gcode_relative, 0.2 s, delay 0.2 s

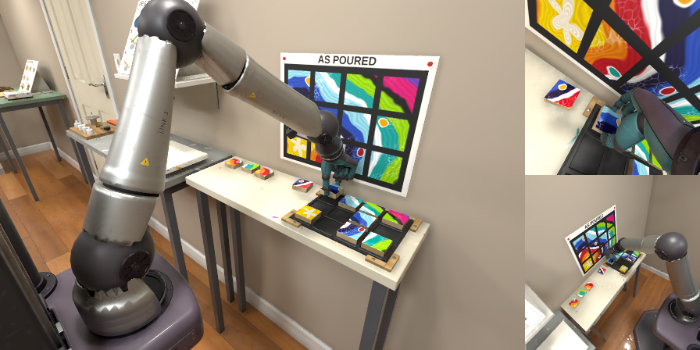R 620 -60 44, 0 0 -100, 100 3 0, 29, tips 15 16 124, 15 76 125, 7 45 63, -10 42 56, -22 42 51. Base. Camera -20 -402 437, 64 62 -45, 69 -73 -2

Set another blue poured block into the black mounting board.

G91 G1 X-0.1 Y0.0 Z-4.8 A0.4 B0.3 C-0.5 S14.6
